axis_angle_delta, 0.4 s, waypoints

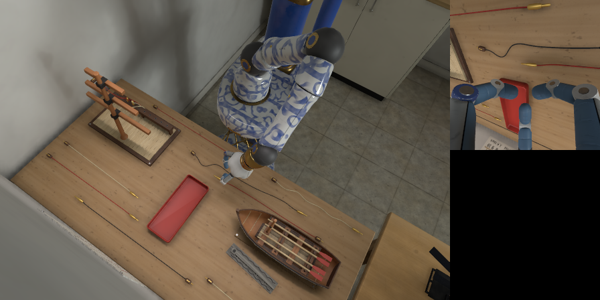R 391 113 109, 7 -40 -91, 53 79 -30, 22, tips 0 -19 133, 16 10 132, -17 10 132. Base. Camera 814 313 1152, -42 -22 -88, -55 83 6

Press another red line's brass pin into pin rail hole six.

position: -0.1 1.0 -3.1; rotation: -0.11 0.50 0.86 25.9; gripper: 2.2; thumb: 0.0 0.0 0.0; index: 0.0 0.0 0.0; middle: 0.0 0.0 0.0
base: 0.0 0.0 0.0
